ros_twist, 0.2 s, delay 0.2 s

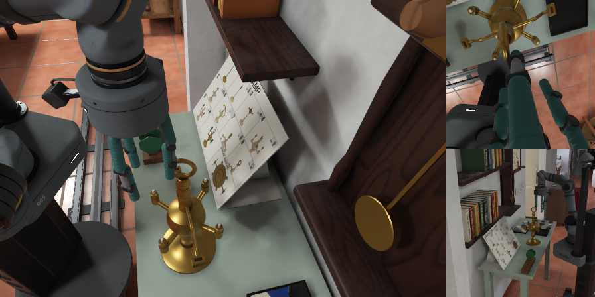R 441 -18 327, 1 0 -100, 81 -58 0, 60. Base. Camera 617 -272 726, -13 65 -75, 97 25 5

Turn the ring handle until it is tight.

twist: {linear: {x: 0.084, y: 0.068, z: -0.003}, angular: {x: 0.00, y: 0.00, z: 0.00}}
gripper: {position: 0.059}
cmd_vel: {linear: {x: 0.000, y: 0.000}, angular: {z: 0.00}}
